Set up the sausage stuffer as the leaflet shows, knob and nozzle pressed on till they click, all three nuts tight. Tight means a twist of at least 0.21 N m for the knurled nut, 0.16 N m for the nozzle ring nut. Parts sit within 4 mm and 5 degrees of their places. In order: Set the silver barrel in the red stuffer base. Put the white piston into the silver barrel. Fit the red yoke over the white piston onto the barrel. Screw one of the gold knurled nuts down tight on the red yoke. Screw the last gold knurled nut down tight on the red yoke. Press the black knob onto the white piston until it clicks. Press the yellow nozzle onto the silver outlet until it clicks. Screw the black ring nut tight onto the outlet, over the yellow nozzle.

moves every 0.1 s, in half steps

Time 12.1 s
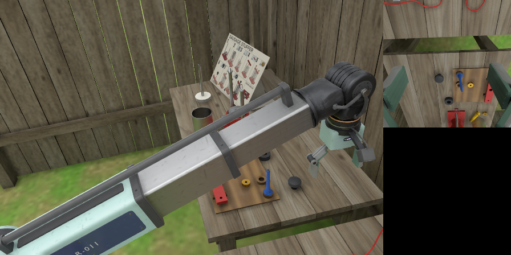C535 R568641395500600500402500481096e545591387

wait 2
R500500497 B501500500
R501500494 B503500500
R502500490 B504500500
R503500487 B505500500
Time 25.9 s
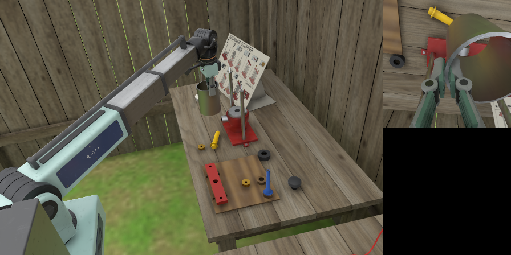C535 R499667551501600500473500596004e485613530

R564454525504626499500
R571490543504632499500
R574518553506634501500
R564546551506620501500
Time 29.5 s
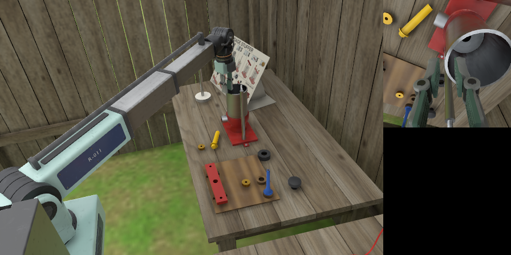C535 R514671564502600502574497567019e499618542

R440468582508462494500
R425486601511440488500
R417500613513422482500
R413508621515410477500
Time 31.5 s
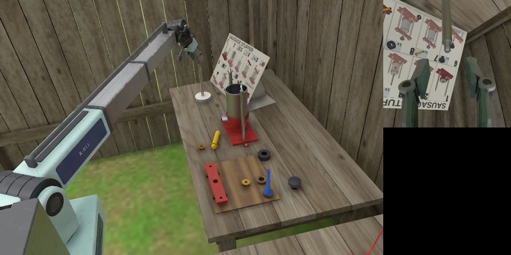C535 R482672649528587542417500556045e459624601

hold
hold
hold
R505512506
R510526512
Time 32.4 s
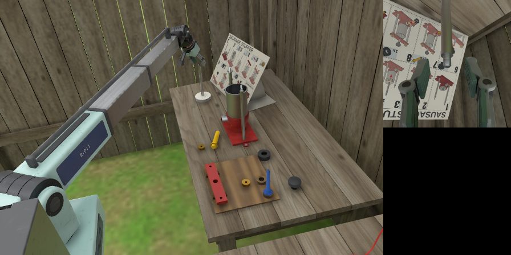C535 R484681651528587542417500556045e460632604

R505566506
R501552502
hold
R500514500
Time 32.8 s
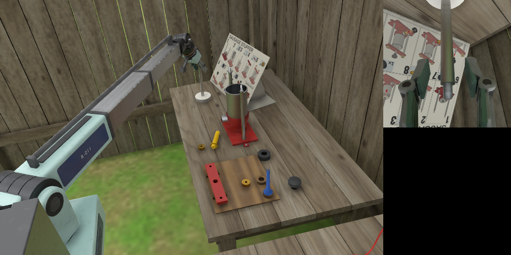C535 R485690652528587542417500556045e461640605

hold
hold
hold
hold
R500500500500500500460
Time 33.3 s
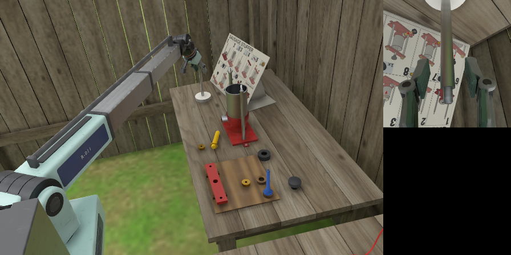C535 R485690652528587542417500556045e461641605

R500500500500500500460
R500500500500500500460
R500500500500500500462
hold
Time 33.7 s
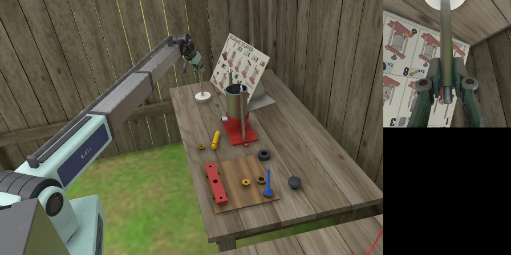C535 R485690652528586542417500556015e461641605

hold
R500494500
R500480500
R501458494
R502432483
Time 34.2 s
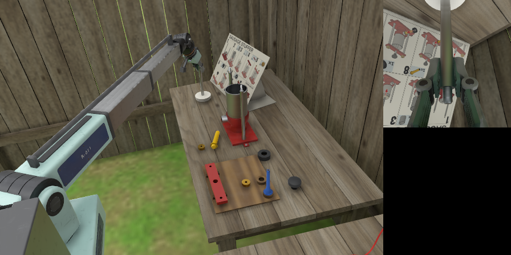C535 R485688652528587541417500556015e461639605

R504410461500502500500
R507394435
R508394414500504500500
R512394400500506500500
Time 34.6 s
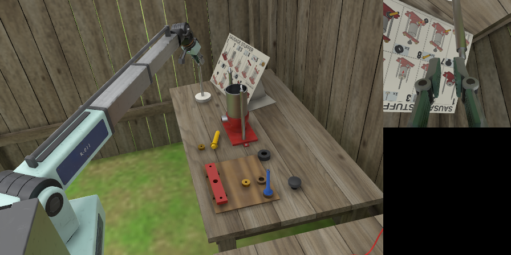C535 R486672643528587541418500557015e461626598

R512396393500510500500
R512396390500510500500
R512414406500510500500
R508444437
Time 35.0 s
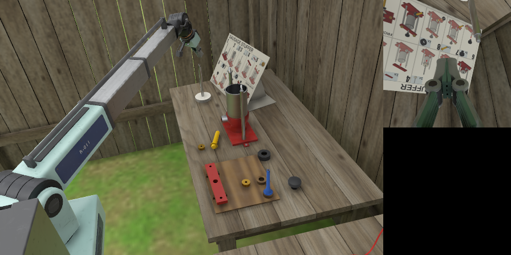C535 R488657627530586540421500561000e462612582

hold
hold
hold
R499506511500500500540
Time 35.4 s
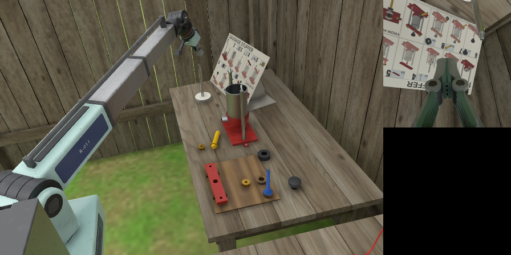C535 R488655624531586540421500562000e462609579

R497516525500496500540
R493534552497490503540
R490548577494482502540
R488564597491474505527
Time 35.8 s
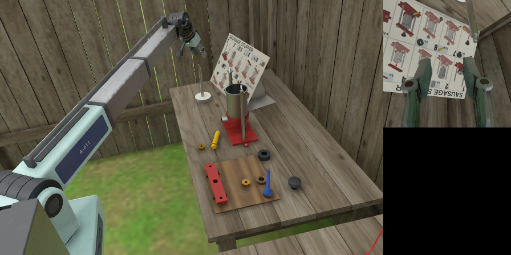C535 R487660632528587540418500557044e462612585

R487576608489468506500
R486586604489466506500
R487588592491470505500
R491584566495478504500
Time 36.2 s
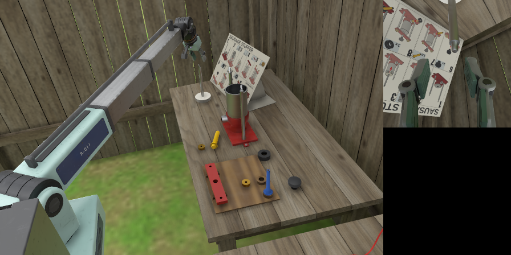C535 R485673648519590539410500543045e465621601

R496578539
R498568517
R499564506
R500560503
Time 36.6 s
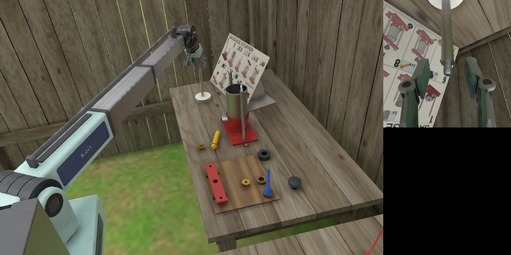C535 R485684651516591539408500539045e467632606

R500558500
R500552500
R500544500
R500528500
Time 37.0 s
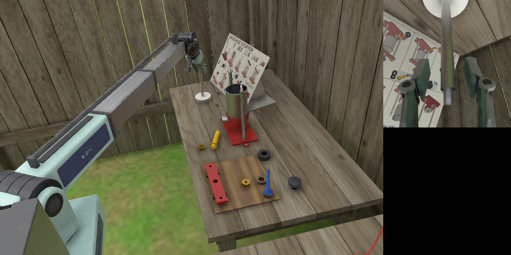C535 R485692651516591539408500540045e467639606

R500516500
hold
hold
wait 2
R500500500500500500460
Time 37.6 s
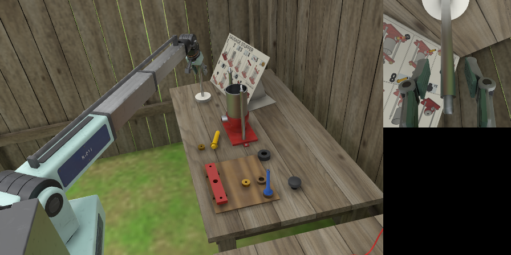C535 R485693651516590539408500540045e467641606

R500500500500500500460
R500500500500500500460
R500500500500500500460
R500500500500500500475
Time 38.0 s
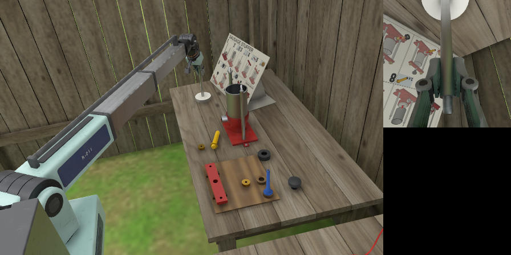C535 R485693651516591539408500540015e467641606

hold
R500496500
R500486500
R500476500
R500466500
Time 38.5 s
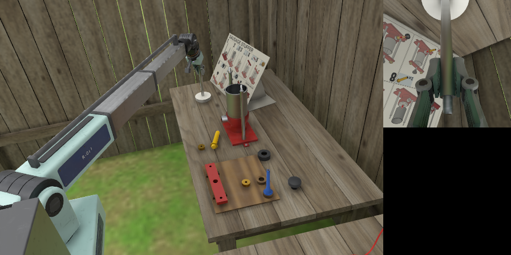C535 R485692651516591539408500540015e467640606

R500464500
R499472498
hold
hold
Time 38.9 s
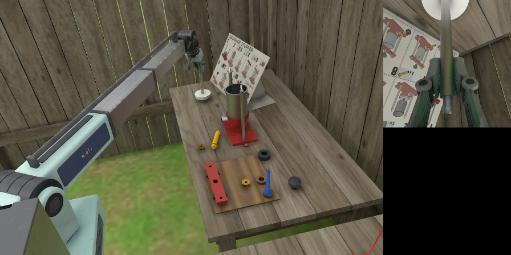C535 R485689651516591539408500540015e467637606

hold
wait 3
R500492497
hold
hold
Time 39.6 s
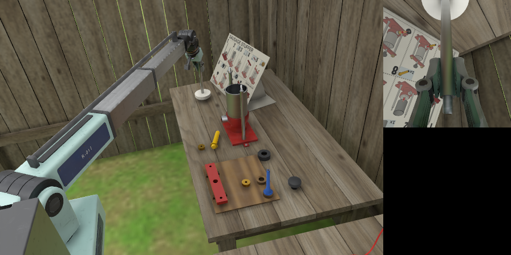C535 R485688651516591539408500540015e467636605

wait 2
R500484487
R502472470
R506448441
R511426414500502500500
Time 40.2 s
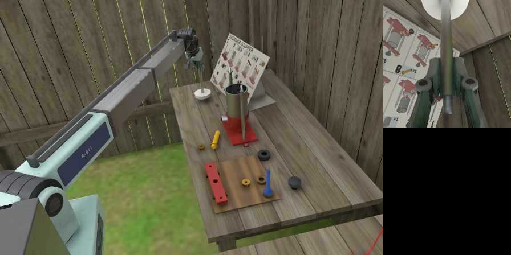C535 R485685648516591539408500540015e467634602

R514408393500506500500
R516398382500508500500
R516392377500510500500
R518394375500512500500
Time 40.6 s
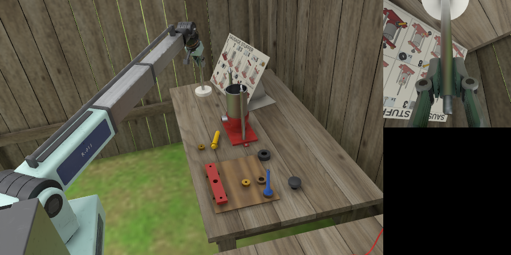C535 R487671631518591538410499543015e468621586

R522392374500512500500
R523394376500512500500
R526394376500512500500
R528394375500512500500
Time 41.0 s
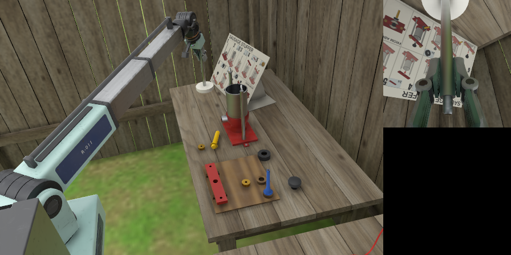C535 R491655613520591537412499548015e469607569

R532396377502512499500
R535396377502512499500
R540398378502512499500
R546402381500512500500
